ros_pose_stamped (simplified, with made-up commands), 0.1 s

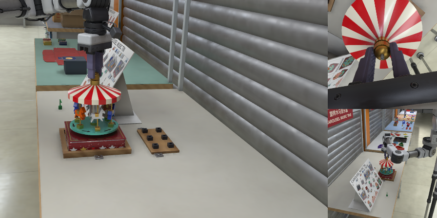R 642 -62 227, 0 0 -100, -67 -74 0, 25. Base. Camera 485 -1218 509, 30 90 -31, 95 -29 7
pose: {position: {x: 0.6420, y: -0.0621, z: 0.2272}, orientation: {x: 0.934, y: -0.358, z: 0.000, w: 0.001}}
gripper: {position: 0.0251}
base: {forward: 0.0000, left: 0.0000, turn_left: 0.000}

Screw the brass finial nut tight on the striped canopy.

pose: {position: {x: 0.6430, y: -0.0630, z: 0.2253}, orientation: {x: 0.934, y: -0.358, z: 0.000, w: 0.001}}
gripper: {position: 0.0361}
